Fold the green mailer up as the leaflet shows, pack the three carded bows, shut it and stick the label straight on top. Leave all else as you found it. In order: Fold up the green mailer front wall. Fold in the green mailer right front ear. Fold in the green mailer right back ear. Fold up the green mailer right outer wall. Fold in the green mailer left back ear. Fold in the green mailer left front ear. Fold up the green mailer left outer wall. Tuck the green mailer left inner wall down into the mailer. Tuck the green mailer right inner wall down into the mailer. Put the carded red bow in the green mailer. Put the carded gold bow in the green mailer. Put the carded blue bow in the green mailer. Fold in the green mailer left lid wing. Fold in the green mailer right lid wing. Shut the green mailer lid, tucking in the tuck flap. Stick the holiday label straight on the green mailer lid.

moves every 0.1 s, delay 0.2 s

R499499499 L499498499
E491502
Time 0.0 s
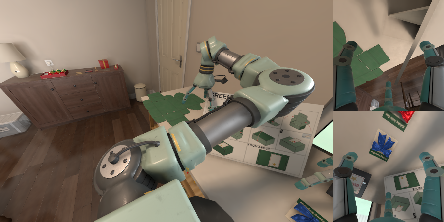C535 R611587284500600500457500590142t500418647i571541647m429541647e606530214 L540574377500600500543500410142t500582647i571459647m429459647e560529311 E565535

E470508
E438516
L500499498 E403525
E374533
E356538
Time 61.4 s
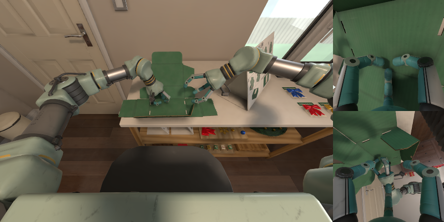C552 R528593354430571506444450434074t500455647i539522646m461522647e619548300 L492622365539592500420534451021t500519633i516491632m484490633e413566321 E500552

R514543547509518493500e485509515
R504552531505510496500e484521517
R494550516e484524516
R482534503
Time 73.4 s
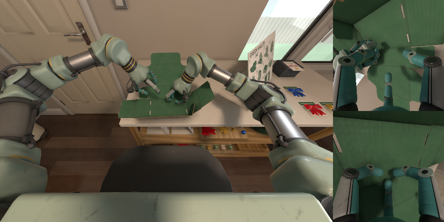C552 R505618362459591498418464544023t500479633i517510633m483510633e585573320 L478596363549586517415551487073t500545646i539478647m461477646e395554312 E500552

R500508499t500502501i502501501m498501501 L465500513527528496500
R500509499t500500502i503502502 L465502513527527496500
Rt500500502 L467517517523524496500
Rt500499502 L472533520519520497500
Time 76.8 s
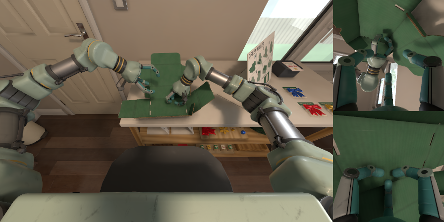C552 R505621363460592497418466545021t500481632i516509632m484509633e583575321 L479587362567570525431545556074t500545646i539478647m461477646e385559306 E500552

hold
L488503477497506498500
L476505454494512496500
L466508435492517495500
L463508428492518494500
L463509426492519494500
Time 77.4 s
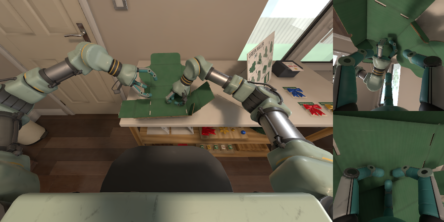C552 R505621363460592497418466545021t500481632i516509632m484509633e583575321 L475588354570569518436549559073t500545646i539478647m461477646e381560302 E500552

L464511427492519494500e465505451
L468523433492517495500
L475537443494513496500
Rt500496503 L489550460496509498500
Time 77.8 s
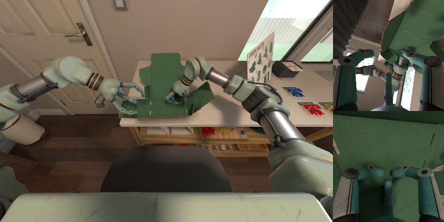C552 R505621363460592497418466545022t500481632i516509632m484509633e583575321 L464591330576565498452558566074t500545646i539478647m461477646e369564287 E500552

L503551477
L517537494499502500500
L525519507
L523502519
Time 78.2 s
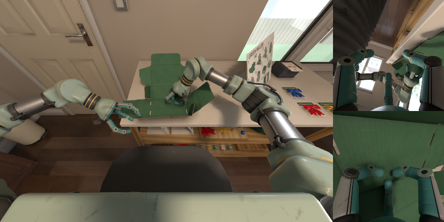C551 R506621363460592498418466545022t500481632i516509632m484509633e584575321 L460607318577563488460562568074t500545646i539478647m461477646e364568277 E500552

Rt500497503 L517493527
L514488532
L516487532
L523489529
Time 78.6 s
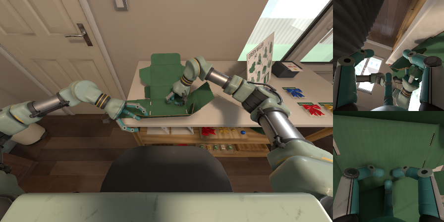C552 R505621363461592497418466545021t500481633i516509632m484509633e583575321 L466608323577563488460562567074t500545646i539478647m461477646e368572283 E500552

L528492524
L534496515
L536498506
L535501498t500500501
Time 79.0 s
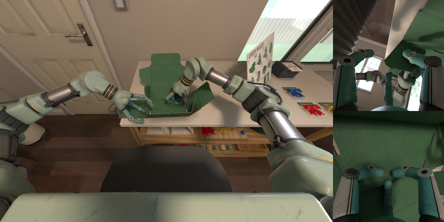C552 R506621363461592497418466545021t500481633i516509632m484509633e583575321 L473605333577563488460562567073t500545646i539478647m461477646e375572292 E500552

L530502493
L518495494
Rt500497503 L504485498
L493471503
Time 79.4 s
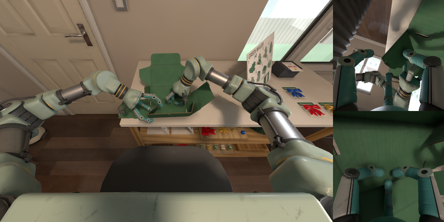C552 R505621363461592497418466545021t500481633i516509632m484509633e583575321 L483606333576563488459562567074t500545647i539478647m461477646e381574299 E500552

L486461505
L483455505t500499499e493473500
L482455505499498500500
L481468502497488499500
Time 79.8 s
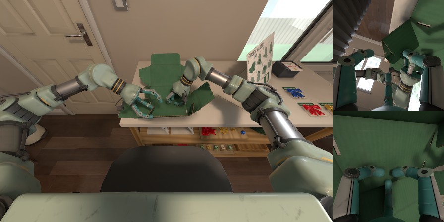C552 R505621363460592497418466545021t500481633i516509632m484509633e583575321 L481597333577563488459562567074t500545647i539478647m461477646e381571299 E500552

L479485500493477499500
Rt500496503 L477499497491468498500
L477506496490463498500
L478507496490462497500
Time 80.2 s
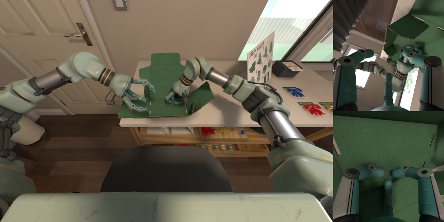C552 R505621363460592497418466545021t500482633i516509632m484509633e583575321 L475587334578562497451565558073t500545646i539478647m461477646e376563296 E500552

L478507496490461497500
L479507496489461497500
L479507496489462498500
L481506496490464498500
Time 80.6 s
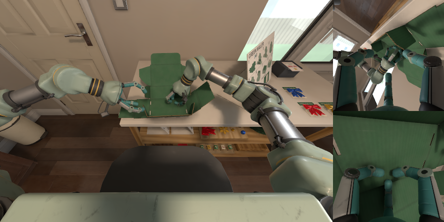C552 R506621363461592497418466545021t500481633i516509632m484509633e583575321 L468590334575561523434571526073t500545646i539478647m461477646e367563283 E500552

Rt500496502 L483505497491467498500
L486508498492471498500e500519493
Rt500495503 L489514499494477498500e506539495
L492521499495482499500e509554495
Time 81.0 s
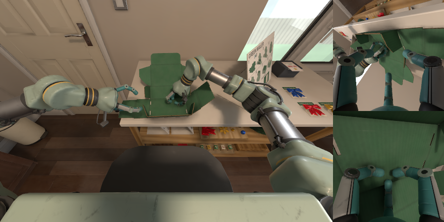C551 R505621363460592497418466545021t500481633i516509632m484509633e583575321 L461592333564564544432573492073t500545646i539478647m461477646e362563276 E500552

L492526499496485499500e512558492
L494531499497489499500e514555489
Rt500496503 L497536499e514552485
L499532500e511540486
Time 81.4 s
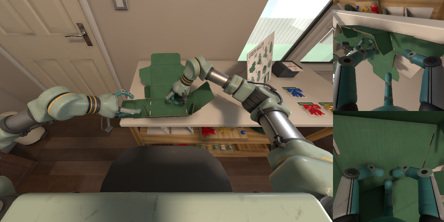C551 R505621363460592497418466545021t500481633i516509632m484509633e583575321 L458599333555565552437573475073t500545646i539478647m461477646e364576273 E500552

L500521500
hold
hold
hold
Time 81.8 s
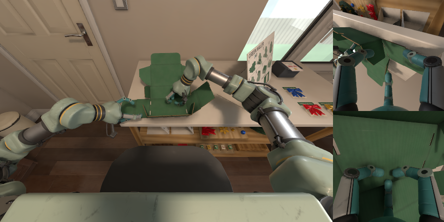C551 R505621363461592497418466545021t500481633i516509632m484509633e583575321 L457608333553566553439573471073t500545646i539478647m461477646e368590269 E500552

R500507499 L500501500
R499500499 L499506500e503508496
R498491500 L498511500500499500500e505514492
R501484507 L498510500e505515492
R504479515t500498501 L499506499
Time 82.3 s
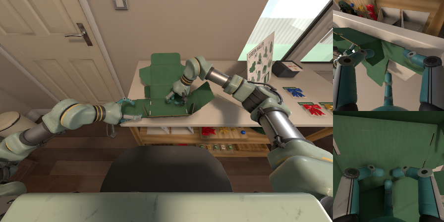C552 R505621363461592497418466545022t500480633i516509632m484509633e583575321 L457609333553566554438573471073t500545646i539478647m461477646e368591268 E500552

R508478522t500502498
R509482524t500504497
R507490521
R504499515
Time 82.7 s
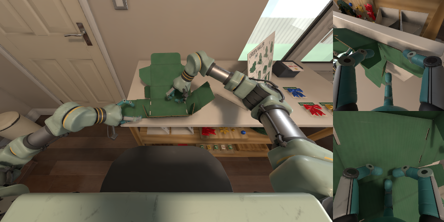C552 R506616367459591498418464545024t500478635i516509632m484509633e582572322 L456612333553565554439574471073t500545646i539478647m461477646e369595265 E500552

R501504511
R501507509
R501508509
R501508508
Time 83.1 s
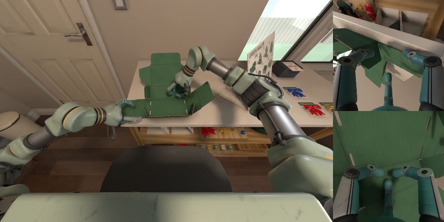C552 R507614373459591498418464545021t500481633i516509632m484509633e580569323 L456612333553565554439573471073t500545646i539478647m461477646e369595265 E500552

R500505505
L501499500
R501500500 L501499507e506506505
R501498499500500500500 L500499514e510511508
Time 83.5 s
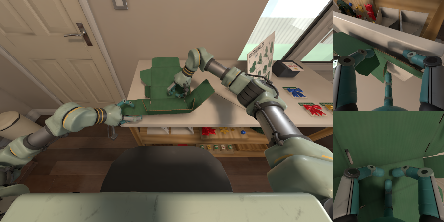C552 R507617376459591498418464545021t500481633i516509632m484509633e577570324 L456612333553565554439573471073t500545646i539478647m461477646e369595265 E500552

R497494495495500500500 L500498520e512512512
R493490491490500500500 L499499522
R490486487486500499500 L500498516
R489485484484500499500
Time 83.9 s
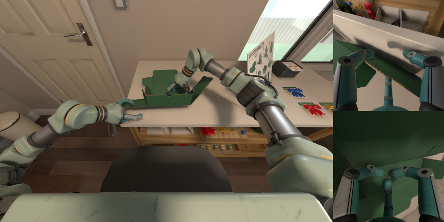C552 R507617376459591497418465545021t500481633i516509632m484509633e577570324 L456612337553566554439573471073t500545646i539478647m461477647e371597267 E500552

R493488480484500499500
R497495477486500499500
R501503478495500500500
R503509481504499500500
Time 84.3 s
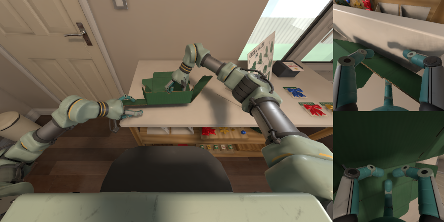C552 R504613371460590482418473550021t500481633i516509632m484509633e571566326 L456612341553566554439573471073t500545646i539478647m461477647e373598269 E500552

R504512484511500501500
R503513487514500501500
R502514489516500501500
R501514491515500501500
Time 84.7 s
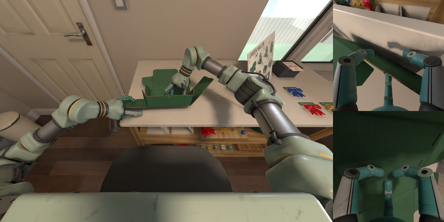C552 R504615365461590481417474550021t500481633i516509632m484509633e575568324 L456612341553566554439573471073t500545646i539478647m461477647e373598269 E500552

R501512494511500501500
R501510496
R501509497
R501509497 L501499500500501501500
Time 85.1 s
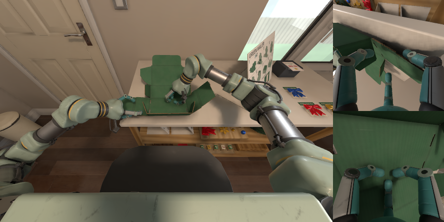C552 R504620363460591496418466545021t500481633i516509632m484509633e583574321 L456612341553565554439574471074t500545646i539478647m461477647e372598269 E500552

Rt500498501 L501498501502503505500
R500508498t500496502 L502497503503506509500
R499507499500500501500 L505489502505508513500
Rt500494503 L509481500506510516500t500500501
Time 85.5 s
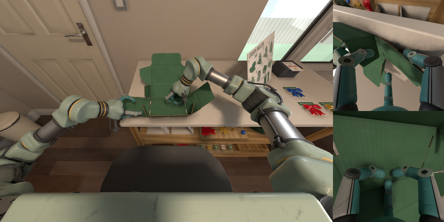C552 R505621363460591498418465545019t500484630i516509632m484509633e583575321 L456612341553566554438573472074t500545646i539478647m461477647e373598270 E500552

R500507498t500493504 L515474498506512517500
L519472496505512518500
Rt500493505 L523472496504512518500t500498500
Rt500492505 L527473496504512519500e523462553
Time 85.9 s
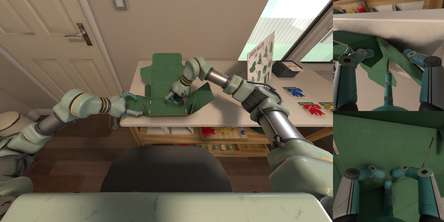C552 R504621363460592498417465544020t500484630i516509632m484509633e583575321 L458608341547571553425564482075t500546647i539478647m461477647e374593278 E500552

Rt500492505 L530475496504513519500t500498499
Rt500492505 L534478496503513519500
Rt500491505 L537482496502513518500t500498499i501498500
Rt500491505 L540486497502512518500t500497499
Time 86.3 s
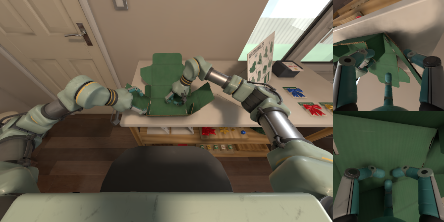C552 R505621363460592498417465544020t500483631i516509632m484509633e583575321 L465600340539577550412548496074t500546647i538479646m461477647e381582294 E500552

L541491497501512517500
Rt500491505 L542495497501512517500
Rt500490505 L538499497500511515500
L533500498500509512500
